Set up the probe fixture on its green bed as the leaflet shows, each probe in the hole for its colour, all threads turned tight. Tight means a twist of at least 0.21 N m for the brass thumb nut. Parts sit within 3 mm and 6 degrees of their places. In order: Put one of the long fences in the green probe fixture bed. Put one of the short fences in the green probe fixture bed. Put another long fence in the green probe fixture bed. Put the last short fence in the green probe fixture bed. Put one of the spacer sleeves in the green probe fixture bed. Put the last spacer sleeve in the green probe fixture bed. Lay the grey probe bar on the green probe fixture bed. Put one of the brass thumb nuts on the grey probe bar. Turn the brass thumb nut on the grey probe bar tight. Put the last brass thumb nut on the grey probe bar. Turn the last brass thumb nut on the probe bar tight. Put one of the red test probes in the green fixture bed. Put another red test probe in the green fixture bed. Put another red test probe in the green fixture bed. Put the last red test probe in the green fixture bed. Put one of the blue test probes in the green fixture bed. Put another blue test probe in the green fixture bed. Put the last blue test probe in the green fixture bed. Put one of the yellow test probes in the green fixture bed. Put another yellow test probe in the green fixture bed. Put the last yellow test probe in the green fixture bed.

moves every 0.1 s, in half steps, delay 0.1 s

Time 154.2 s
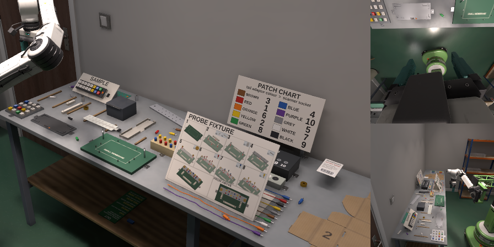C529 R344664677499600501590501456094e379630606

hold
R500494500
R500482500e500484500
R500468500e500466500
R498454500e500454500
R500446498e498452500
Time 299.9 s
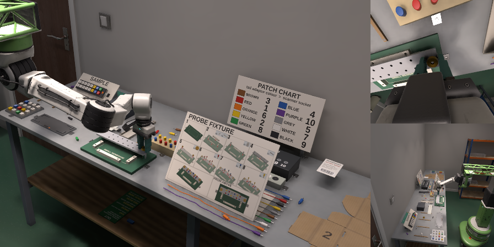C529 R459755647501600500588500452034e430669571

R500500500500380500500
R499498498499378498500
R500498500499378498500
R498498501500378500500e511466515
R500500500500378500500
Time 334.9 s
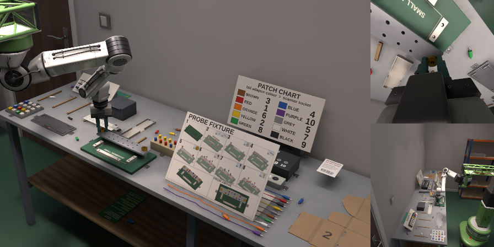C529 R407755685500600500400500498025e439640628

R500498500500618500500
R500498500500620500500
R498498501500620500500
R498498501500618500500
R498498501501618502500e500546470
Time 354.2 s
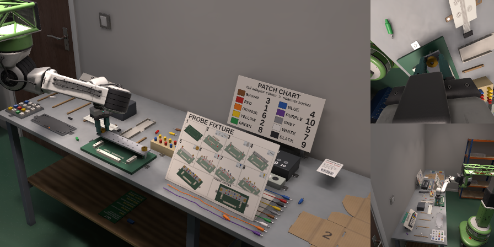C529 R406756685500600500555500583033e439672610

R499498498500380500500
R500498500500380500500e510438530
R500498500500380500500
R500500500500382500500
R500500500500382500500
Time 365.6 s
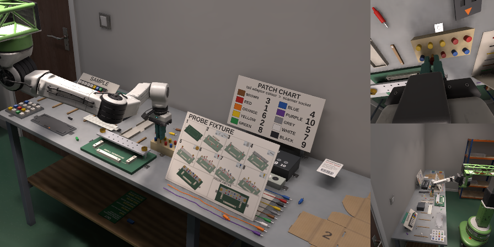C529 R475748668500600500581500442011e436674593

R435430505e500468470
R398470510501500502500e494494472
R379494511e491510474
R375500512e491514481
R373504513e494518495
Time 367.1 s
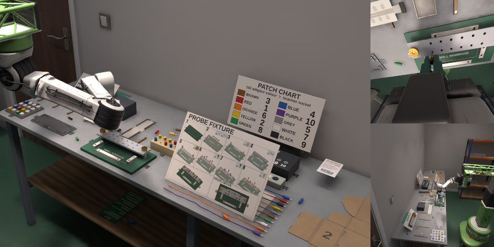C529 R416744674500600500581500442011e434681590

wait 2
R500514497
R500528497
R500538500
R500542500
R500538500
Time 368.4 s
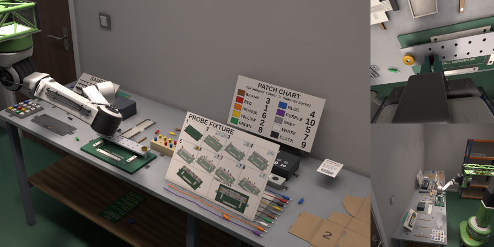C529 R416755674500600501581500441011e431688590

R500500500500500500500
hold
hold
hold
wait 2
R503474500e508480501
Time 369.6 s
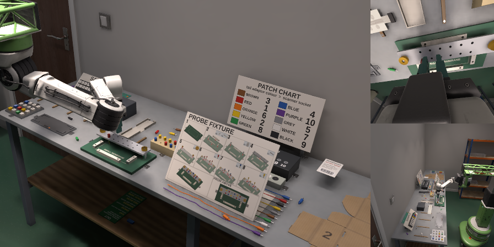C529 R431746672500600501581500441021e433679586

R617500481e505474494
R617500481
R617498481
R616498483
R613498482499500498500
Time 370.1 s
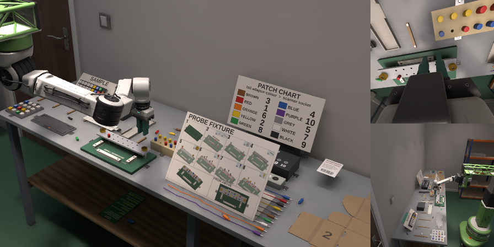C529 R462746667500600501581501441021e435674586

R606502482e512482526
R587512487
R562524490
R532530496
R512528499
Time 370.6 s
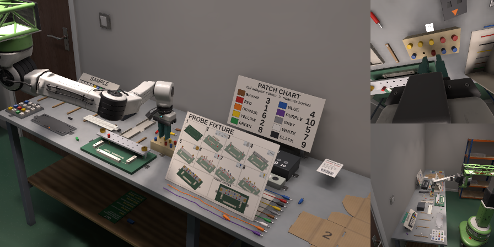C529 R482751664500600500581500441021e437673593

R500518500
R499508498
R500512500
R500522500
R500524500
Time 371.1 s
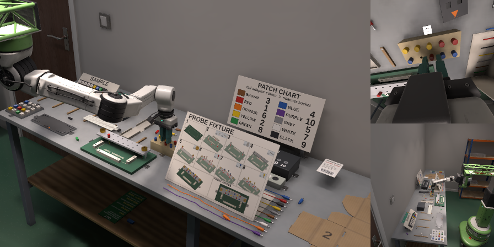C529 R482755664500600500581500441021e436676594

R500518500
R500510500
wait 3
R500500500500500500479
hold
hold
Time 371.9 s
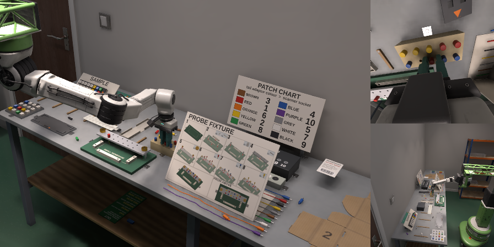C529 R482758664500600500581500441021e436678595

hold
hold
R499498498
hold
hold
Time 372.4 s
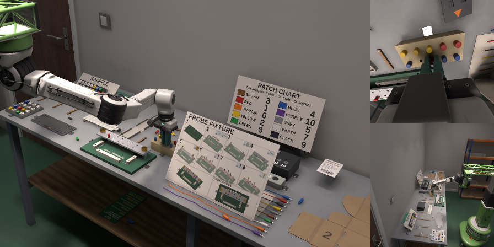C529 R482758664500600500581500441011e436678594

hold
R500474500
R500444500e507466490
R493414500e509450481
R478404504e508450480
R439428512e501466474
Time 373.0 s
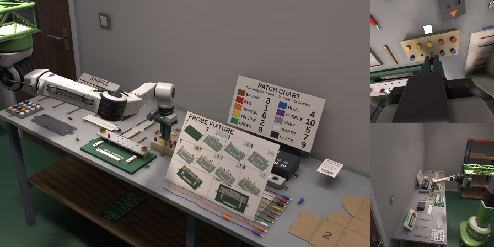C529 R480742664501600500581500441011e437669591

R405466519e496488474
R386492523e494502478
R382498524e494510485
R379500524e495514494
R382502524e497518502
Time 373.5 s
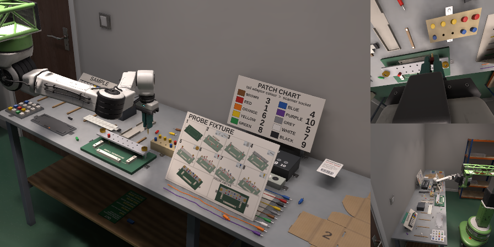C529 R452738670501600500581499441011e436669586

R386502523e500516510
R392502522e501516519
R411510517e500520517
R435518513e499522516
R466526507
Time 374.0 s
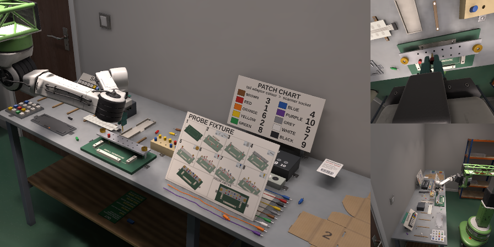C529 R428739674501600500581500441011e436674589

R488526501
R500516500
hold
hold
R500500500
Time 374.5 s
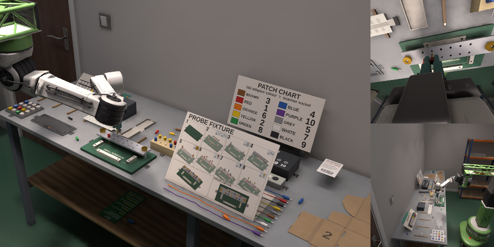C529 R426744675500600500581500442011e435677590

R500502500
R501514502
R500526503
R500538503
R500542500
R500538500
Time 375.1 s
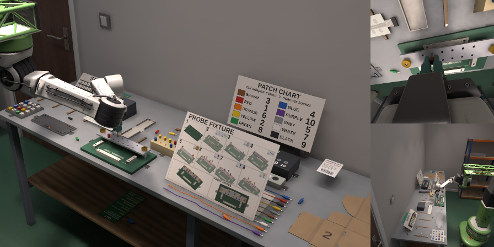C529 R426750675500600500581500441011e434681590

R500530500
R500516500
hold
hold
R500500500500500500510
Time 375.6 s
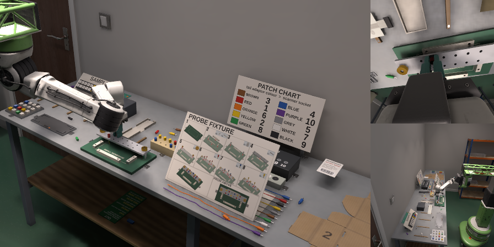C529 R426755675500600500581500442011e433684591

hold
hold
hold
hold
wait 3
R502472499e506480498
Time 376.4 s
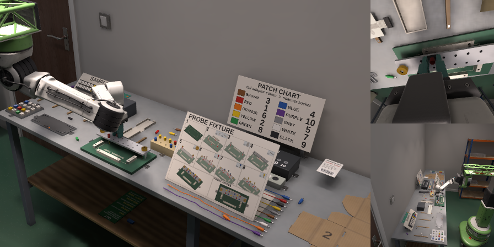C529 R426755675500600500581500442021e433684591

R510450497e511464495
R549452492
R588470488
R611484483
R616494483
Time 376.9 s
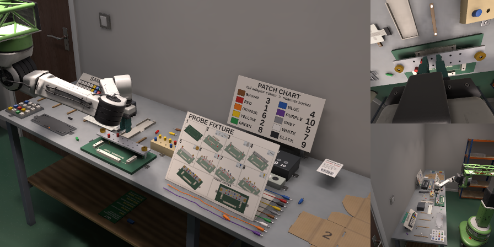C529 R444746673500600500581500442021e435675588

R619498483e506480501
R619498483e508480511
R619498483e509484519
R617500484e509486526
R613500485
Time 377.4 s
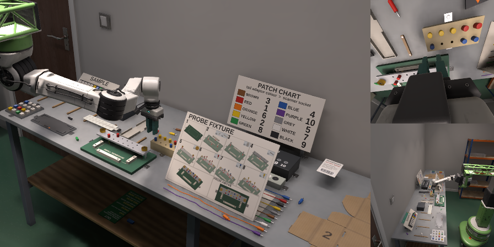C529 R476746668500600500581500442021e437671592

R607500484
R587512487
R563524491
R534530495
R512528499
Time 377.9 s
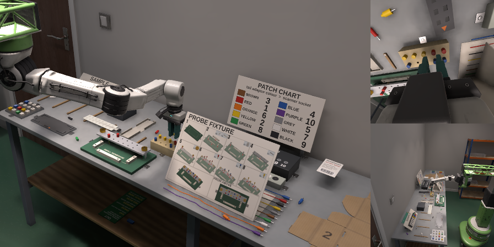C529 R493750666500600500581500441021e438673602

R500518500
R500510500
R500512500e500500503
R498522501
R500524500
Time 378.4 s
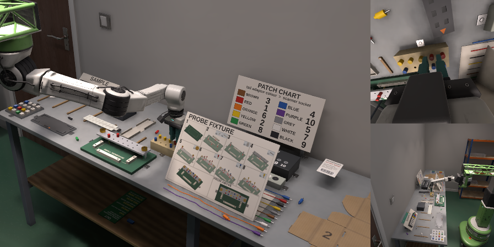C529 R493755666500600500581500442021e438675603

R500520500
R500510500
hold
hold
hold
R500500500500500500479
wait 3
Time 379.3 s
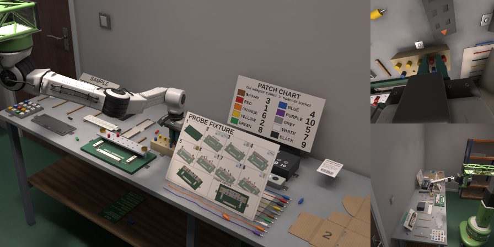C529 R493758666500600500581500441021e437676604

hold
hold
hold
hold
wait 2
R499474498
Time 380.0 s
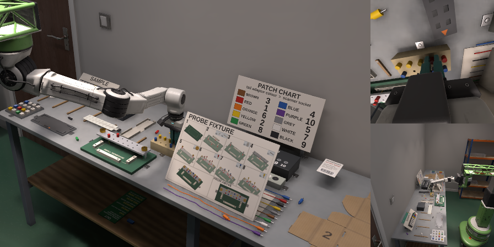C529 R493758666500600500581500441011e437676604

R499446498
R494416499e508450474
R482406496
R446428490
R411462483
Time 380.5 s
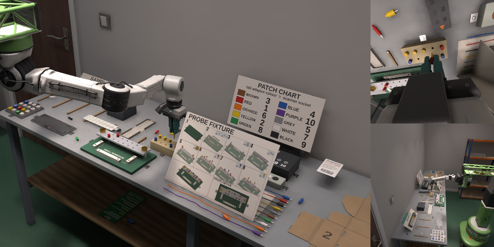C529 R488740665501600500581499441011e439667595

R391488480
R387496481e479500431
R384502480e479504441
R384502480e480504448
R387502481
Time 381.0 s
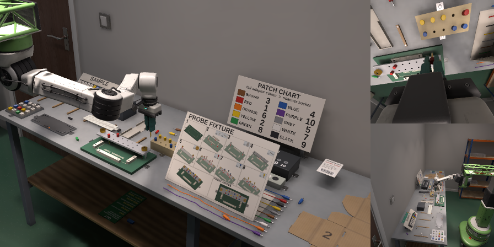C529 R459738659501600500581499441011e433667578

R395504482
R415512485
R439522490
R468526496
R489526498
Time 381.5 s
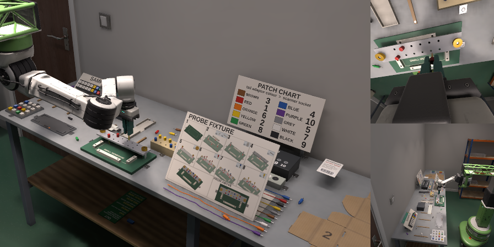C529 R440742656500600500581500441011e430671571

R500516500
R500506500
R500500500
hold
R500502500
R501512502
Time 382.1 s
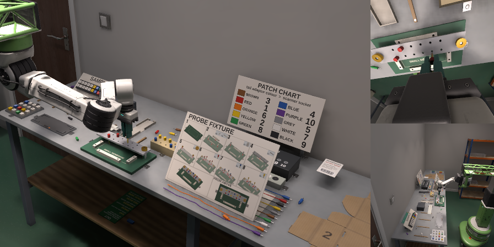C529 R440744656500600500581500441011e429673572

R501526502
R501538502e499516506
R501542502
R500538500
R500530500
